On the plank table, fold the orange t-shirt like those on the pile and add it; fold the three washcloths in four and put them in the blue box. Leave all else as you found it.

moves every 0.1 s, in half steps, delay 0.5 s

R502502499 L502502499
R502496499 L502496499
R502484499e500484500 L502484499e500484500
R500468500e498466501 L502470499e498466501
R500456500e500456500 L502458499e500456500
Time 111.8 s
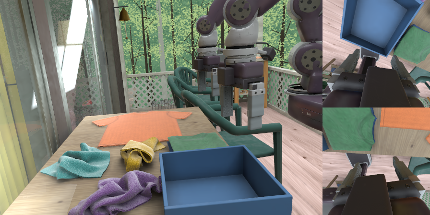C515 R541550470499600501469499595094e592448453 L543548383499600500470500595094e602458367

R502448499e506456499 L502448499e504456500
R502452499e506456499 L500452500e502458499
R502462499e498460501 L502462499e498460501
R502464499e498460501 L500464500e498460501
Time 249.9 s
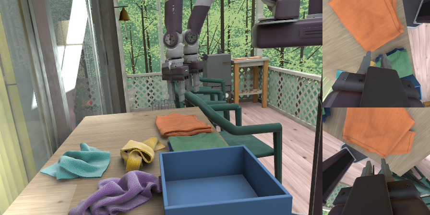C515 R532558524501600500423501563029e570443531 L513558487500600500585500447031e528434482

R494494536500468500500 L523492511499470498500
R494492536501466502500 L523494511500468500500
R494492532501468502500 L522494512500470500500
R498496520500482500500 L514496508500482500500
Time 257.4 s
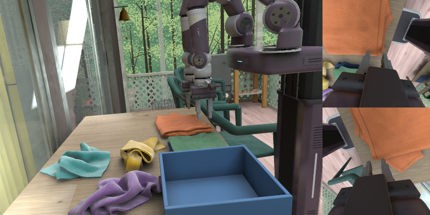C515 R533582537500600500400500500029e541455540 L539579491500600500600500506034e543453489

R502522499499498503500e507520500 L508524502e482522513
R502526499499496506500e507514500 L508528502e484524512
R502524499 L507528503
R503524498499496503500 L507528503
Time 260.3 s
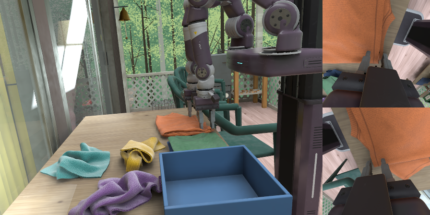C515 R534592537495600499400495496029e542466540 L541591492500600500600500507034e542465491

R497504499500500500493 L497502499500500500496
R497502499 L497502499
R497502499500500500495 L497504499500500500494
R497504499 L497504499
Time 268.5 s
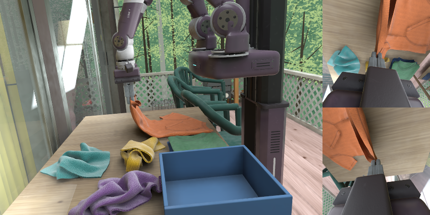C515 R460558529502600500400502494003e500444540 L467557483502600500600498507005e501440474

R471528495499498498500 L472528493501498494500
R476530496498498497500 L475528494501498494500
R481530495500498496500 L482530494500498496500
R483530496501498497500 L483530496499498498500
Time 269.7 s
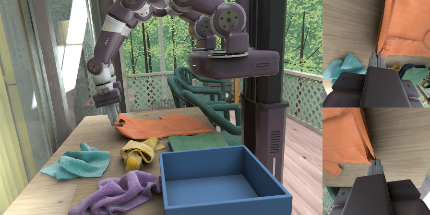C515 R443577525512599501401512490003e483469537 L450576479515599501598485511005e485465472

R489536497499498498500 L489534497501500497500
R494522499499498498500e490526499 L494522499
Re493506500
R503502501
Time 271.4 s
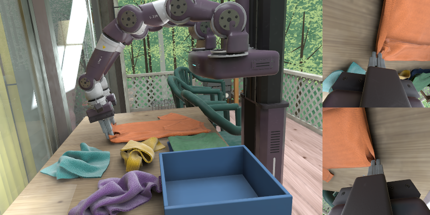C515 R437590524517598501402517488003e477487536 L444588478521598502597479512005e480482470

R502488496499500510513 L503490505498500513517
R506494491501500509500 L505496511499500510500
R508500490501500509512 L506500513499500510518
R510502489499500510500 L507500515499500510500
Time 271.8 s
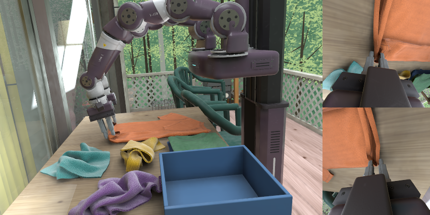C515 R437589524515599501402515488032e477485536 L444587478517599501598483512032e480480471

R506504491498500508500 L505504511500500507500
R504512495 L504512507500500504500
R502518499499500503500 L501516502499500503500
R502520499500500504500 L501518502499500503500
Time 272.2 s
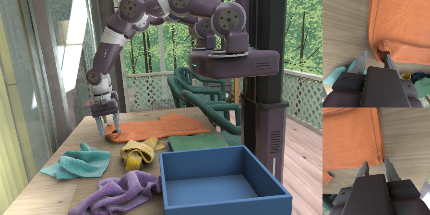C515 R438587523508600501401508488059e479479535 L444585480508600500599492512067e482474472

R503518501 L501518502500500504500
R503518501499500503500 L503516501
R496516498499500503495 L497512499499500503493
R486510497500500504500 L486508499499500503500
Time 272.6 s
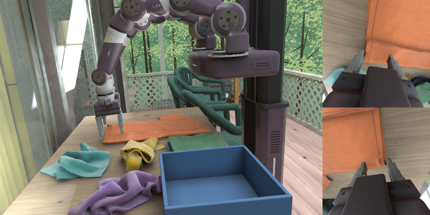C515 R439589521503600500401503488059e481478534 L445587482503600500599497512070e483473474

R479502496500500504496 L479504496500500504493
R479500496499500503500 L476502496500500504500
R477500498499500503495 L477502498499500503494
R480502498500500504500 L479504496499500503500
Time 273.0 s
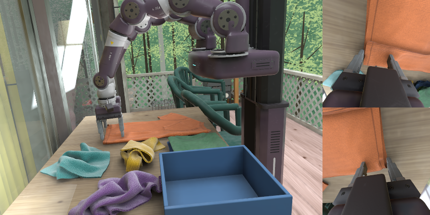C515 R439593521501600500401501488059e480480534 L445590482501600500599499512068e483475475

R479502496499500506495 L477502498499500506493
R479502496 L477502498
R479500496499500503494 L477502498500500504493
R479500496500500504500 L476502496
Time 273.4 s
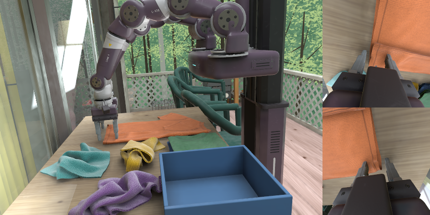C515 R434593520498600500401498488045e480483533 L440591482499600500599501512050e482478474

R479500496500500504496 L476500496500500504494
R477500498500500504500 L476502496
R485490502499506503500 L484490501499498503500
R502470511498512501500 L496468505499494503500
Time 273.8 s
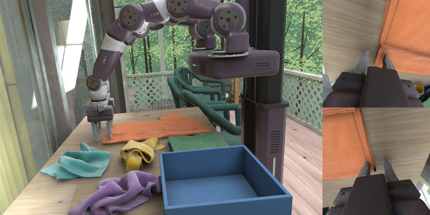C515 R429593520496600499401496488034e479486534 L435591481496600499599504512036e481481474

R512454516498518501500 L504452507501490502500
R516450518498520501500 L509448506500490500500
R516450518500520500500 L509448506500490500500
R516450518499520498500 L507448507500490500500
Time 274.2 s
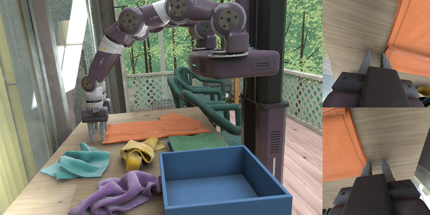C515 R424593519494600500401494488030e478489533 L430591480494600499599506512030e480484473

R525456522499522498500 L511454510502486499500
R541462531501526497500 L519464512501478497500
R554470537500530496500 L526474515500474496500
R559472539500532496500 L528476518501474497500
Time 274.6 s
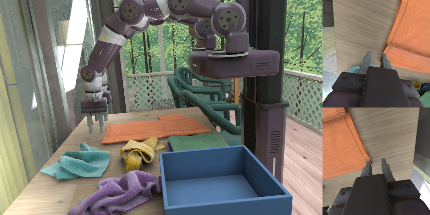C515 R426583522492600499400492502030e479479535 L430581482493600499598507519030e481476473

R559472539500530496500 L528474518501474497500
R557470540500530496500 L527474516501474497500
R558472537501530494500 L527476516502474496500
R558472537501532494500 L527474516502474496500
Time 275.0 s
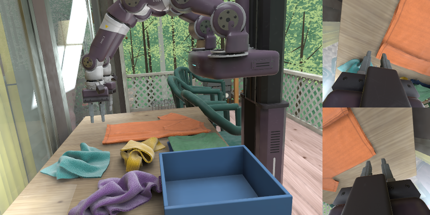C515 R432574528493600500402493520030e482467538 L433572484494600499594506532030e484466474

R558472537500530496500 L527474516501474497500
R559470539500530496500 L527474516501472497500
R559470539500530496500 L528474518501474494500
R557472540499532494500 L528474518501474494500
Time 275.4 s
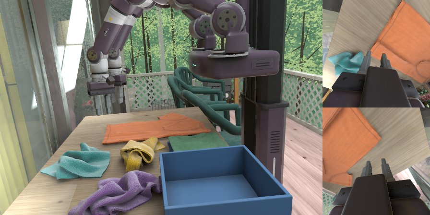C515 R444567537495600500409496542030e489456543 L439566488496600499586504550030e487460477

R544478529500524496500 L522482512501480497500
R523490514501512497500 L512492504500490500500
hold
R502502499
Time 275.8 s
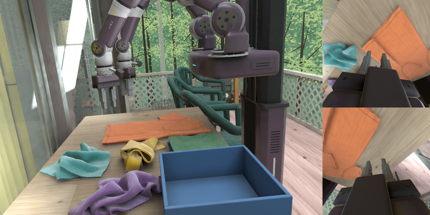C515 R456561545498600500421498562030e496447548 L444560492498600499574502567030e491454478

L500502500
hold
B500500499
B500501491
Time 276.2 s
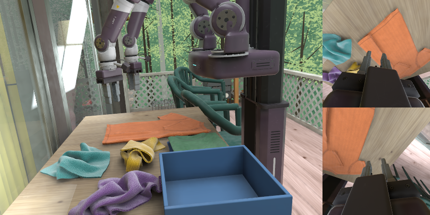C515 R464557550499600500431500572030e502441552 L448557494500600499566501576030e494450479

B500503475
B501505458
B501506446
B501507438
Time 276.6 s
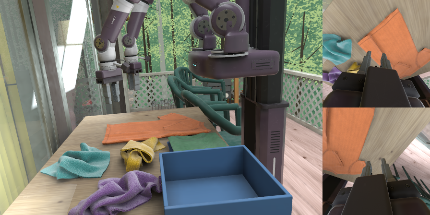C515 R464557550500600500431500572030e501441552 L448557494500600499566501575030e494450479

B501507434
B501507437
B501506444
B500504457
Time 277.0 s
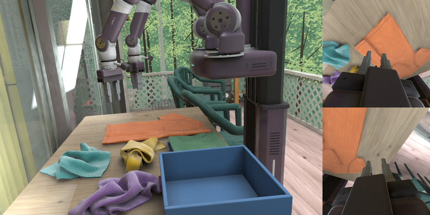C515 R468557558500600500438500578030e505441555 L447557503500600500572500569030e492450484

B500503474
B500501490
hold
hold
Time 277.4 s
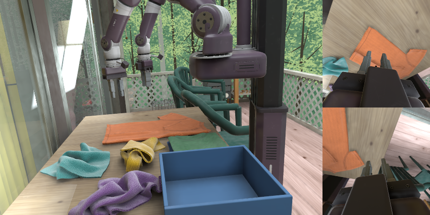C515 R479557573500600500454500589030e514441563 L448557524500600499584501554030e488450496

hold
hold
R510512489500496500500 L495512496500486500500
R518522480500490500500 L490522495498470501500
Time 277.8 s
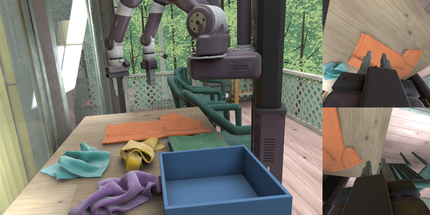C515 R483557578500600500460500591030e520441567 L449557531500600500588501548030e488450501

R520526476499490498500 L487526494498466501500
R520526476497490499500 L485526495499466503500
R521526477497488499500 L486526497499466503500
R523526476500488500500 L488526496498464501500
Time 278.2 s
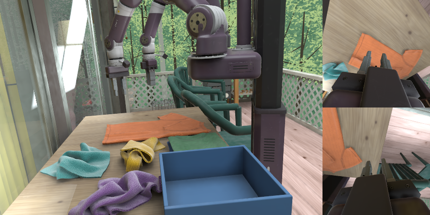C515 R483557577500600500459500591030e519441567 L449557531500600500587501549030e488450501

R522526475500490500500 L487526494498464501500
R520526476497490499500 L485526495499466503500
R520526476497490499500 L485526495499466503500
R520526476499490498500 L486526497498466501500
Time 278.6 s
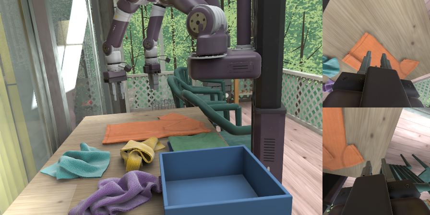C515 R487563572501600499452501588030e518443565 L446563530499600498572502570030e485455502

R523526476499490498500 L488526496498466501500
R521526477497488499500 L487526494499466503500
R520526476498488501500 L487526494499466503500
R520526476500490500500 L487526494498466501500
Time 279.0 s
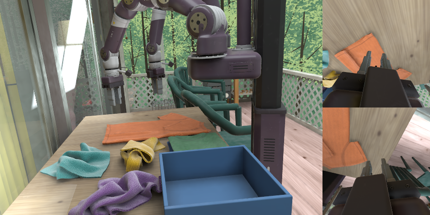C515 R492568567501600498445502583030e517446563 L442568529499600497550503586030e482460503

R520526476499490498500 L487526494498466501500
R520526476497490499500 L488526496499466503500
R520526476497490499500 L486526497499466503500
R520522479498490501500 L488524496499468503500
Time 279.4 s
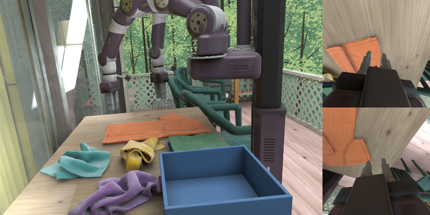C515 R496574562502600497438504579030e515449561 L439574528499600496526504596030e479466503

R513514487 L493516497499480503500
R504504495500498500500 L499506498
L502500499500500500500
hold
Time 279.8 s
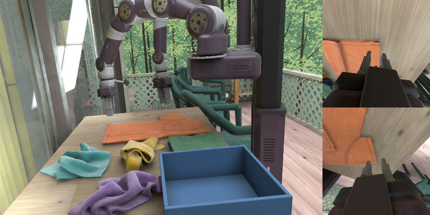C515 R500580557503600497432505574030e514454558 L436579527500600495500505600030e477472503

hold
R503516501502502499500 L501514502
R507528503502504496500 L502528503500498500500
R507534503502504496500 L504534502
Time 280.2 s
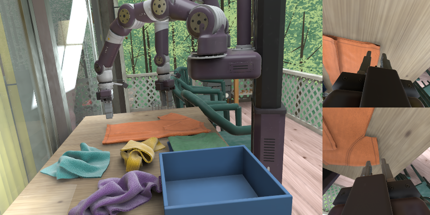C515 R502582555504600497430505571030e514456556 L435582526500600494488506599030e476476503

R507532503503506498500 L504532502503498501500
R509532504503506498500 L504530502
R507530503503504498500 L503528501
R506520501 L503518501
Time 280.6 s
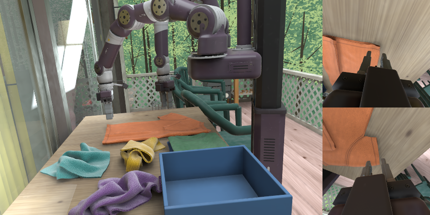C515 R503584555505600497430505572030e513457556 L435584527500600494488506599030e476477503

L501508502
hold
hold
L502500499
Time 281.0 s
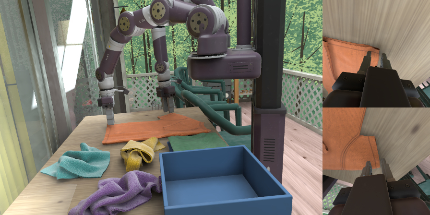C515 R504591556507600499434506575030e508463556 L435591527501600495487505599030e475483504

R500502500 L502502499
R500504500 L502504499
R502506499 L502506499
L500506500
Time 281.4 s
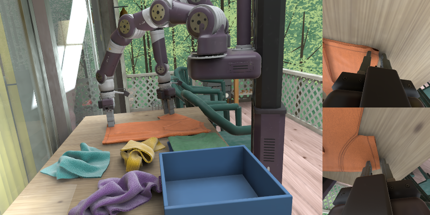C515 R504592556507600499434505575030e505466556 L435592528500600495487505599030e475485504

R502504499 L500506500
R502506499500500500496 L502506499500500500496
L502506496
R503504498500500500492 L502506496500500500496
R505504497 L502506496
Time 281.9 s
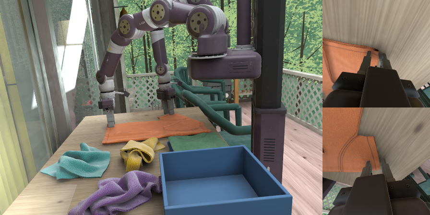C515 R504593556507600499434505575030e504466556 L435593527500600495487505599030e475486504

R502504496500500500495 L504508495500500500495
R502504496 L503506493
R503506498500500500497 L503506493500500500496
R503506498
